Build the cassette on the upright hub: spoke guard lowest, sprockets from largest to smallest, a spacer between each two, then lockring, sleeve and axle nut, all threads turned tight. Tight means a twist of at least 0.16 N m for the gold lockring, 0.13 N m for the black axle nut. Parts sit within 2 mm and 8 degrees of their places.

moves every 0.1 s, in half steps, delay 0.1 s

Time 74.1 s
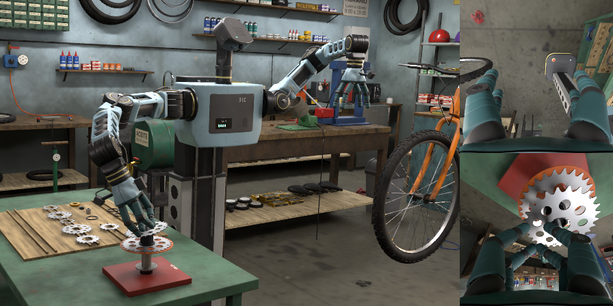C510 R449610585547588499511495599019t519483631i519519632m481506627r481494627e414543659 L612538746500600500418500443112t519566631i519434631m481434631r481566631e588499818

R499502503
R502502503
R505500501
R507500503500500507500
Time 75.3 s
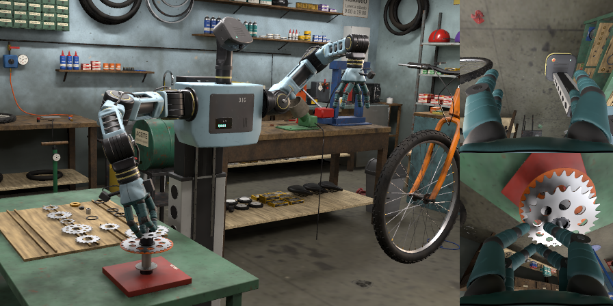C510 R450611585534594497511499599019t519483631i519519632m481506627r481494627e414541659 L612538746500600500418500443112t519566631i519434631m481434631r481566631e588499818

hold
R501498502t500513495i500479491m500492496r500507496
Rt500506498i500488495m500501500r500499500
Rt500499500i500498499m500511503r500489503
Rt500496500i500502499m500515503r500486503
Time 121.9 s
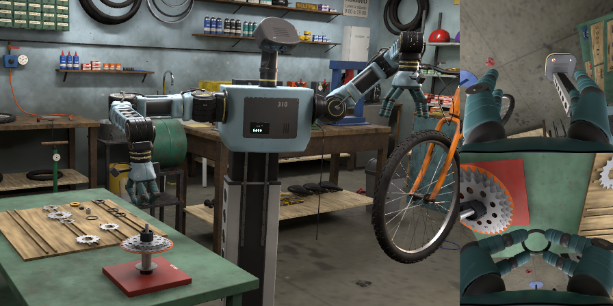C510 R442606618505600504449499586019t519482610i519518609m481517609r481483609e416545686 L639538678500600500402500481112t519566631i519434631m481434631r481566631e644499753

R525496394e564502408
R521506413
R516516430
R510534447
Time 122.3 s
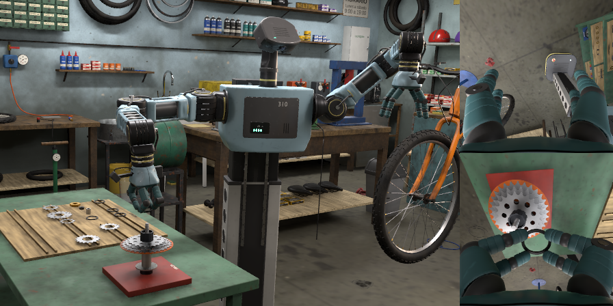C510 R447606600507600505449499586019t519482610i519518609m481517609r481483609e427546671 L639538678500600500402500481112t519566631i519434631m481434631r481566631e644499753

R506548464
R502554480498500501500
R499548494
R497532499
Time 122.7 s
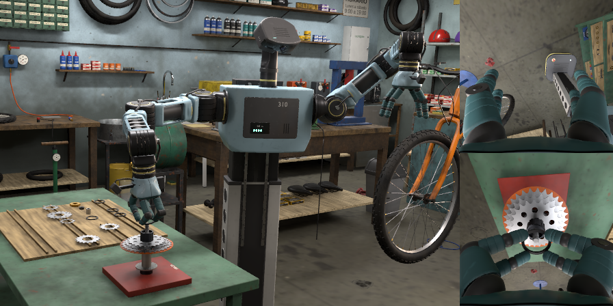C510 R448613594507600505449499586019t519482610i519518609m481517609r481483609e432549667 L639538678500600500402500481112t519566631i519434631m481434631r481566631e644499753

hold
hold
Rt500504497i500494496m500497499r500503499
hold
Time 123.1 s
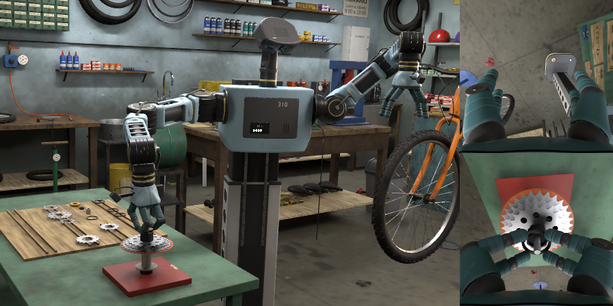C510 R448616594506600504449499586019t519482610i519518609m481517609r481483609e433550667 L639538678500600500402500481112t519566631i519434631m481434631r481566631e644499753

R499500503
hold
hold
R499498505
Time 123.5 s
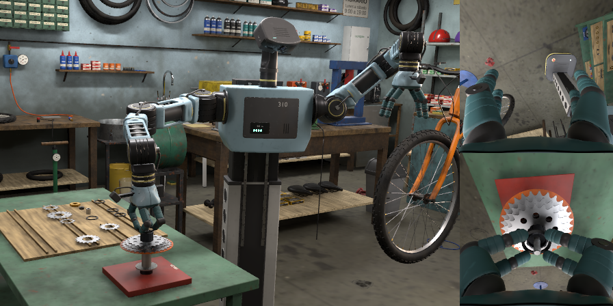C510 R448617594506600504449500586020t519482609i519518609m481517609r481483609e432550667 L639538678500600500402500481112t519566631i519434631m481434631r481566631e644499753

hold
hold
hold
hold
R503498501502500496500
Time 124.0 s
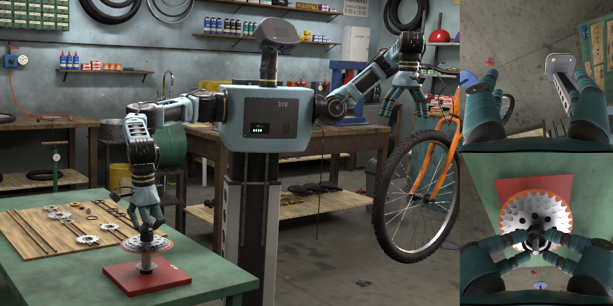C510 R448616594506600504449500586020t519482609i519518609m481517609r481484609e432550667 L639538678500600500402500481112t519566631i519434631m481434631r481566631e644499753

R503498501504500495500
R503500501504500495500
R501504502
R499506503
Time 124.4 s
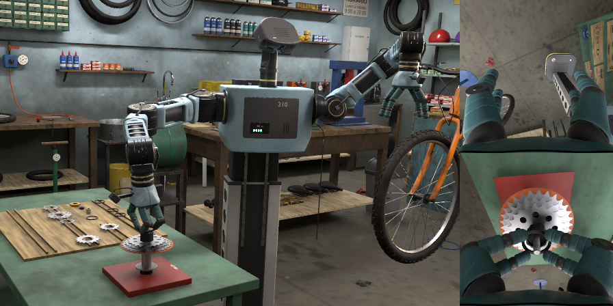C510 R448617594509599506449499586020t519482609i519518609m481517609r481484609e433550666 L639538678500600500402500481112t519566631i519434631m481434631r481566631e644499753

R499506503
R502504503
R505502504
R505502504498500504500
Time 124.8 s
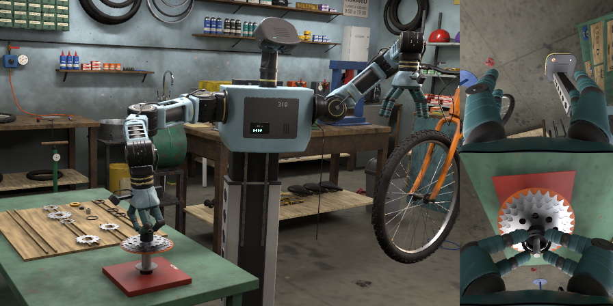C510 R449618594509599506449499586020t519482609i519518609m481517609r481484609e433551666 L639538678500600500402500481112t519566631i519434631m481434631r481566631e644499753

R502502503495500508500
R501502502494500510500
R499502503493500511500
hold
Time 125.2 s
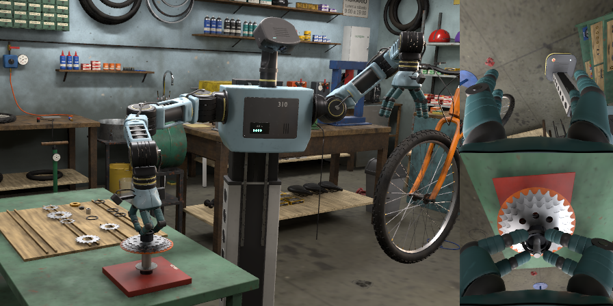C510 R449618594504600504449499586020t519483609i519518609m481517609r481484609e432550667 L639538678500600500402500481112t519566631i519434631m481434631r481566631e644499753

hold
hold
hold
R500508500
R500518500
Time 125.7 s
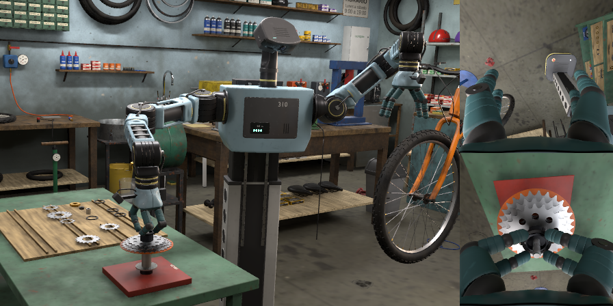C510 R448618594502600502449499586020t519483609i519518609m481517609r481484609e432550667 L639538678500600500402500481112t519566631i519434631m481434631r481566631e644499753

R501524502
R499524503t500503499i500495497m500498499r500502500
R499516503t500501500i500498499m500499500r500501500
Rt500499500i500501500m500501500r500499500
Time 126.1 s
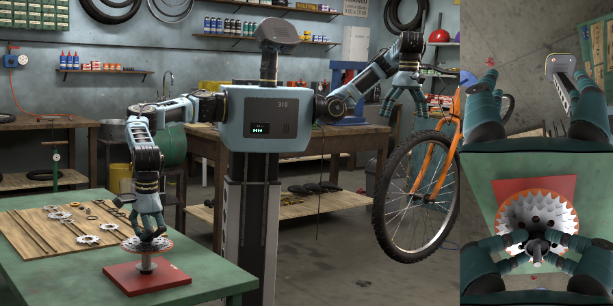C510 R448622594502600503449499586020t519482609i519518609m481517609r481484609e433552667 L639538678500600500402500481112t519566631i519434631m481434631r481566631e644499753

Rt500497500i500504500m500504500r500497500
Rt500495500i500506500m500506500r500495500
Ri500504500r500494500
hold
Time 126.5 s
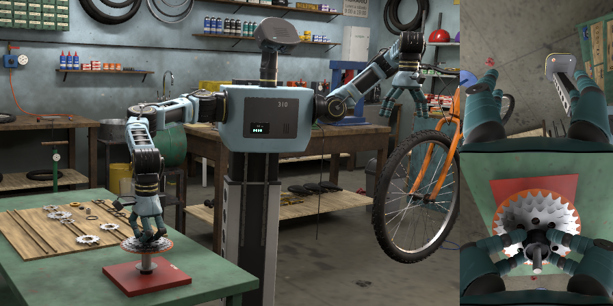C510 R448623594502600502449499586027t519479609i519522609m481521610r481480609e433552667 L639538678500600500402500481112t519566631i519434631m481434631r481566631e644499753

hold
R499496503
R499484503
R499468503
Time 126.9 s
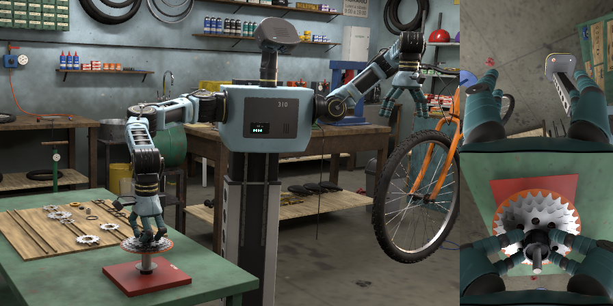C510 R448623594502600502449499586030t519477609i519523609m481523610r481477609e433552667 L639538678500600500402500481112t519566631i519434631m481434631r481566631e644499753

R501448502
R501432502
R501420502
R499416503
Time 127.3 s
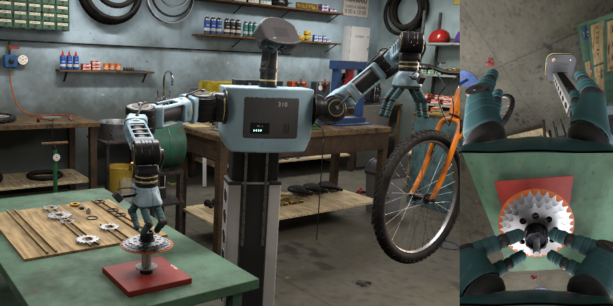C510 R448614594502600502449499586030t519477609i519523609m481523610r481477609e431548668 L639538678500600500402500481112t519566631i519434631m481434631r481566631e644499753

R499422503
R499432503
R501456502
hold
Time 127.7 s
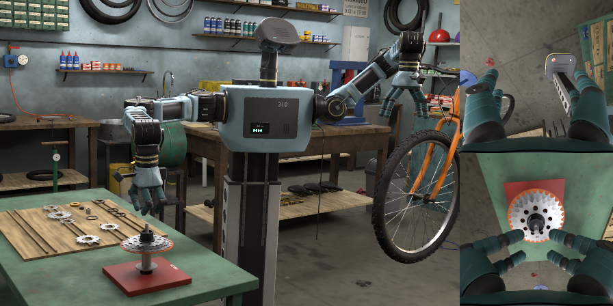C510 R448601594502600502450499586030t519477609i519523609m481523610r481477609e430545668 L639538678500600500402500481112t519566631i519434631m481434631r481566631e644499753

hold
hold
hold
Rt500498502i500501502m500501502r500499502
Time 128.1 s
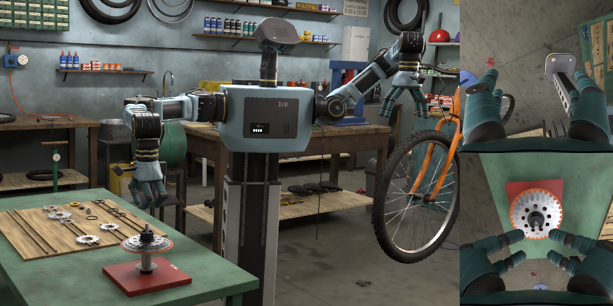C510 R448600594502600502449499586030t519477609i519523609m481523610r481477609e430545668 L639538678500600500402500481112t519566631i519434631m481434631r481566631e644499753

Rt500489512i500510512m500511512r500489512
Rt500475520i500526521m500526521r500474521
Rt500464518i500534519m500534519r500466519
Rt500470509i500531510m500531510r500469510
hold
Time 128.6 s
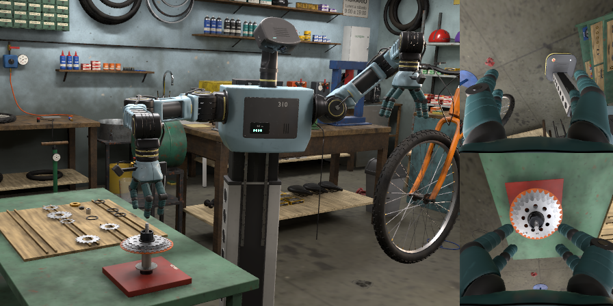C510 R448600594502600502449499586090t519445631i519551631m481552631r481448631e430545668 L639538678500600500402500481112t519566631i519434631m481434631r481566631e644499753

Rt500493500i500510500m500510500r500490500
Rt500498500
hold
R494498510t500512500i500489500m500488500r500512500
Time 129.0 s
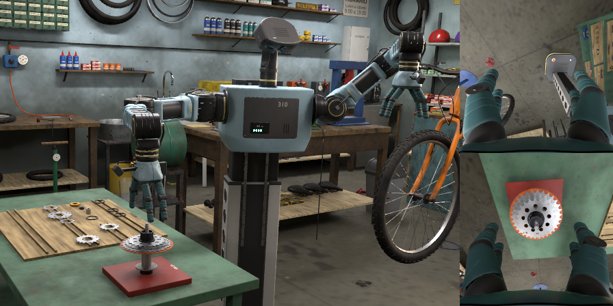C510 R448600594502600502449499586112t519434631i519566631m481566632r481434631e430545668 L639538678500600500402500481112t519566631i519434631m481434631r481566631e644499753

R482498525
R467500543t500510499i500490499
R451500562500498500500t500510499i500491499m500491499r500509499
R438502579t500511499i500490499m500490499r500510499
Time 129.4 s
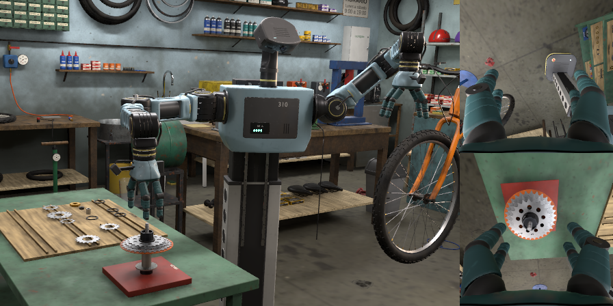C510 R444601600502600502449499586088t519449631i519553631m481553632r481447632e425545673 L639538678500600500402500481112t519566631i519434631m481434631r481566631e644499753

R426502595t500505500i500489500m500490500r500511500
R418506605t500505500i500495500m500496500r500504500
R415510611501498502500i500495500m500496500r500504500
R415514611t500505500i500495500m500496500r500504500
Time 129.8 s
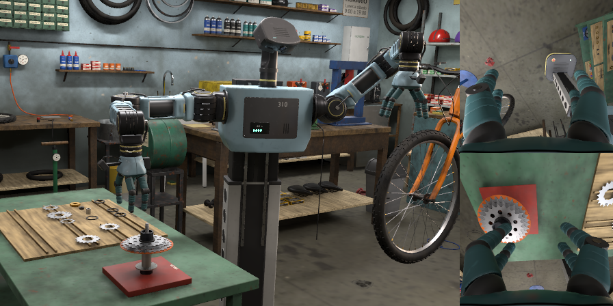C510 R431602616501600501448500586071t519457631i519544631m481545631r481456631e414544690 L639538678500600500402500481112t519566631i519434631m481434631r481566631e644499753

R415520611t500501500i500498500m500497500r500502500
R415524611502498499500r500501500
R415528611
R414528609e486488606
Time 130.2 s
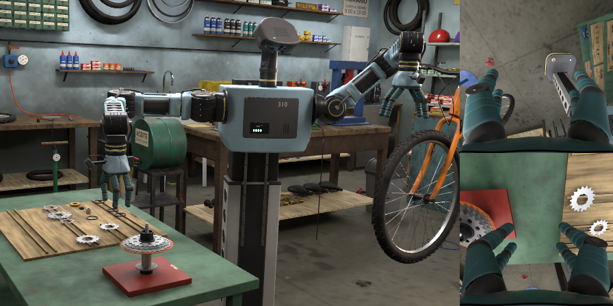C510 R417605634501600501447500585068t519458631i519542631m481542631r481458631e409541709 L639538678500600500402500481112t519566631i519434631m481434631r481566631e644499753

R416528608500498500500e495490601
R416530608e501492595
R418530609e507488594
R417530610501498502500e511490584
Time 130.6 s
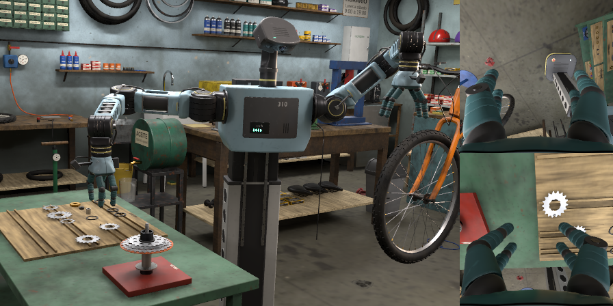C510 R403611652501600501446500584068t519458631i519542631m481542631r481458631e408540726 L638538678500600500402500481112t519566631i519434631m481434631r481566631e644498753

R417528610e515490580
R416528608501498502500e517490571
R416528608500498500500e519492568
R416528608e519498559
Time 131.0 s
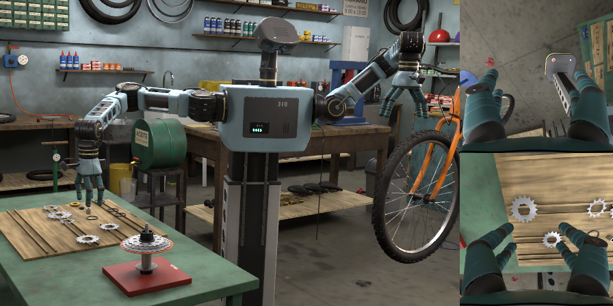C510 R389616670501600501445500584068t519458631i519542631m481542631r481458631e411538738 L639538678500600500402500481112t519566631i519434631m481434631r481566631e644499753

R416528608500498500500e518500550
R417530607e518504545
R417530607499498503500e516506539
R417528607499498503500e512514532
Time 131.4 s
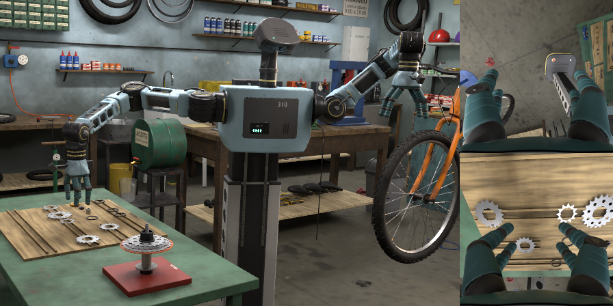C510 R375621687501600500445500583068t519458631i519542631m481542631r481458631e414539746 L638538678500600500402500481112t519566631i519434631m481434631r481566631e644498753

R417530607e513516525
R421528603501498502500e507520516
R426528595501498502500
R435524583
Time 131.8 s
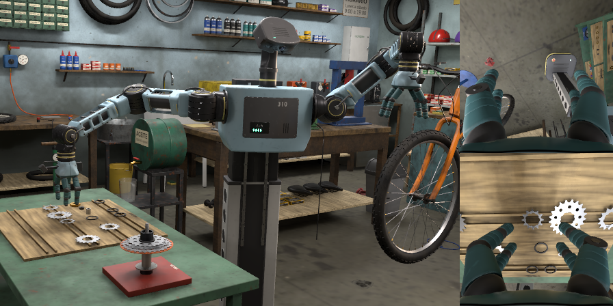C510 R360626707501600500443501582068t519458631i519542631m481542631r481458631e415542750 L638538678500600500402500481112t519566631i519434631m481434631r481566631e644499753

R446528569
R461534551499498503500
R474538531
R488534514
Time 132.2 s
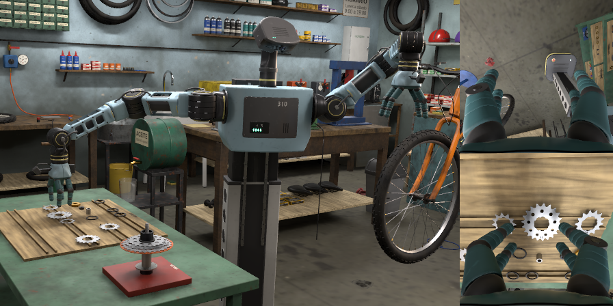C510 R353631715501600500443501582068t519458631i519542631m481542631r481458631e415546748 L638538678500600500402500481112t519566631i519434631m481434631r481566631e644499753

R496520505
hold
hold
hold
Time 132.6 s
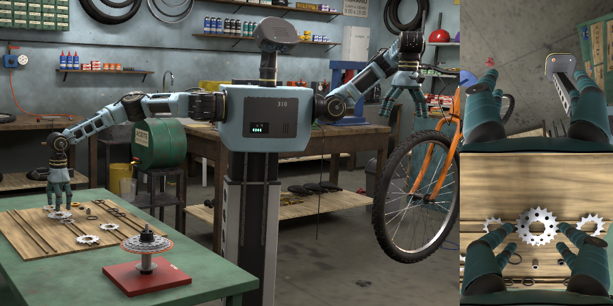C510 R353634715500600500443500582068t519458631i519542631m481542631r481458631e415548747 L638538678500600500402500481112t519566631i519434631m481434631r481566631e644499753

hold
hold
hold
R503498498
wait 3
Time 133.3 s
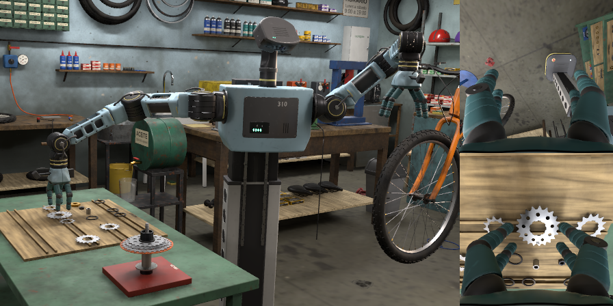C510 R353634715500600500443500582068t519458631i519542631m481542631r481458631e415547747 L638538678500600500402500481112t519566631i519434631m481434631r481566631e644499753

hold
R501510502
R499522503
R499532503
R501532502
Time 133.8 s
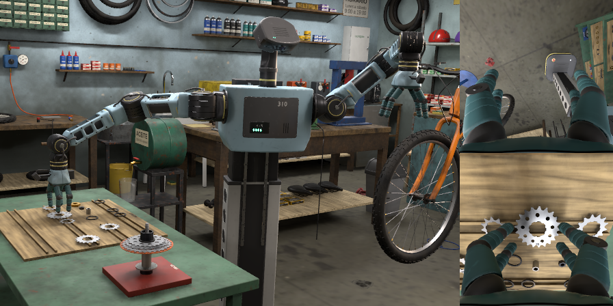C510 R353637715500600500443500582068t519458631i519542631m481542631r481458631e414549746 L638538678500600500402500481112t519566631i519434631m481434631r481566631e644499753

R501528502
R501522502
hold
R500506500
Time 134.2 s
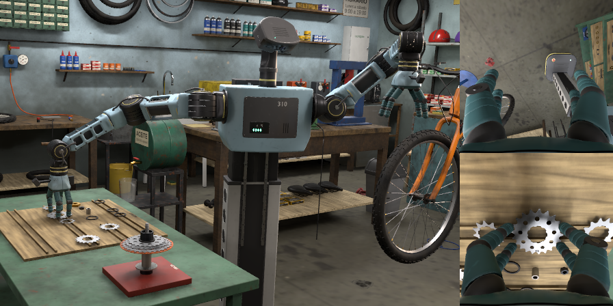C510 R353641716500600500443500582068t519458631i519542631m481542631r481458631e414551745 L638538678500600500402500481112t519566631i519434631m481434631r481566631e644499753

hold
Rt500505500i500495500m500496500r500505500
hold
Rt500505500i500495500
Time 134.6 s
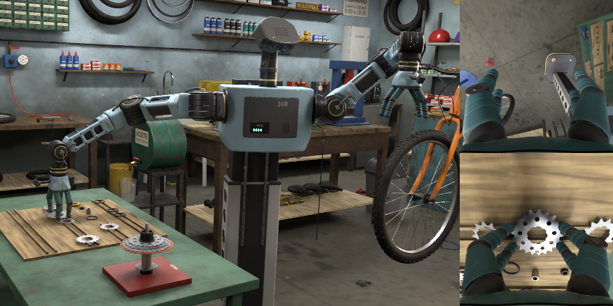C510 R353641715500600500443500582063t519461631i519540631m481541631r481460631e414551745 L639538678500600500402500481112t519566631i519434631m481434631r481566631e644499753

Rt500505500i500495500m500495500r500505500
Rt500505500i500495500r500505500
R501502502t500500501i500499500m500495500r500505500
Rt500501500m500499500r500501500
Rt500506499i500491499m500491499r500509499
Rt500511498i500483498m500483498r500517498
Rt500515498i500477496m500478496r500523496
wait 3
R501498502
R501492502
R501484502
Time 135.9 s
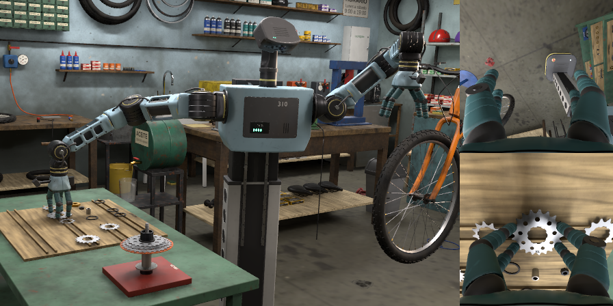C510 R353641716500600500443500582060t519463631i519538631m481539631r481462631e414551745 L638538678500600500402500481112t519566631i519434631m481434631r481566631e644499753

R500478500e502494508
R503472501e501492509
R502470499e503488510
R503476501e503492510
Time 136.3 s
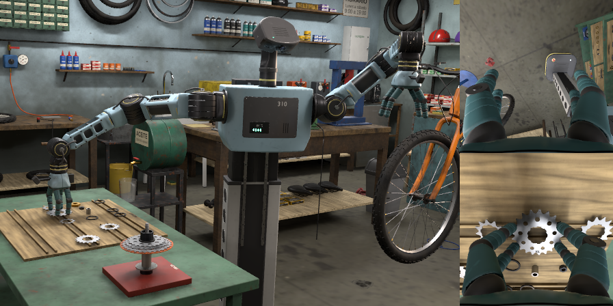C510 R353638715500600500443500582060t519463631i519538631m481539631r481462631e414549747 L638538678500600500402500481112t519566631i519434631m481434631r481566631e644498753

Re499496503
hold
hold
hold
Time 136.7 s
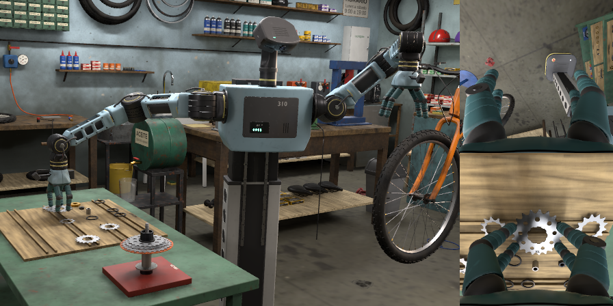C510 R353635715500600500443500582060t519463631i519538631m481539631r481462631e415549747 L638538678500600500402500481112t519566631i519434631m481434631r481566631e645498753

R512494486
R525488471502500499500
R538482454
R548478444
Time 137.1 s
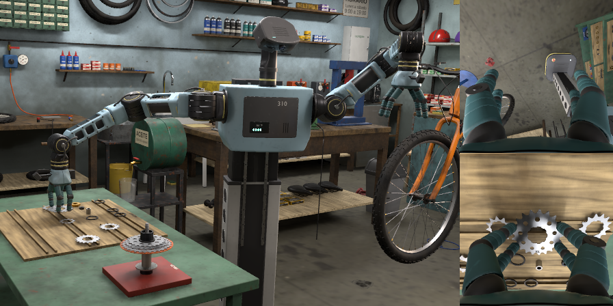C510 R356634712500600501443500582060t519463631i519538631m481539631r481463631e415547748 L638538678500600500402500481112t519566631i519434631m481434631r481566631e645498753

R551476437501502497500
R553474433e499480498
R553474433e495484496
R553474433501500497500e497490495
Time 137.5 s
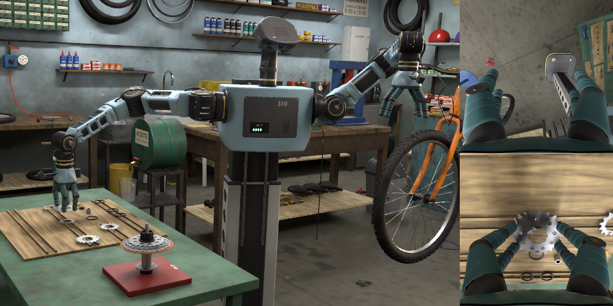C510 R364630701501600501443500582060t519463631i519538631m481539631r481463631e414543747 L638538678500600500402500481112t519566631i519434631m481434631r481566631e645498753

R553474436
R552474434501500497500
R554474435501500497500
R553474433501500497500
